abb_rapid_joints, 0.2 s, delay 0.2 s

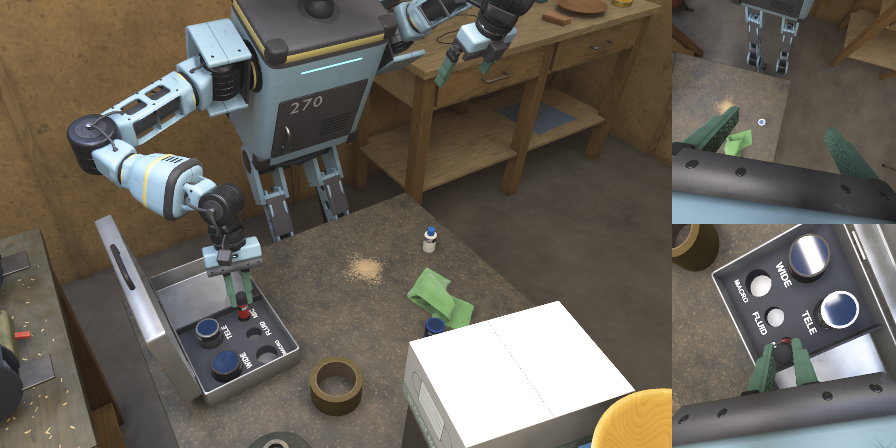R joints 92 75 -81 113 64 -70 54, 487 -414 89, 33 -7 -94, -20 -98 0, 21. L joints 153 17 -114 65 -33 115 -132, 464 134 443, -42 -1 -91, -1 100 -1, 110. Torso joints 437. Base. Camera 1238 -627 930, -66 39 -65, 51 86 0
T_ROB_R: MoveAbsJ [91.6,75.0,-80.6,113.2,64.4,-69.5,54.2], vmax, fine, tool0;
T_ROB_R: g_MoveTo 21.1;
T_ROB_L: MoveAbsJ [153.1,16.8,-114.0,64.7,-32.8,115.0,-131.6], vmax, fine, tool0;
T_ROB_L: g_MoveTo 110.0;
Set_torso [437.2];
Set_base [0.0,0.0,0.0];

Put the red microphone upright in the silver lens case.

T_ROB_R: MoveAbsJ [90.8,74.7,-80.9,112.8,63.6,-68.8,54.5], vmax, fine, tool0;
T_ROB_R: g_MoveTo 17.5;
Set_base [0.0,0.1,0.0];
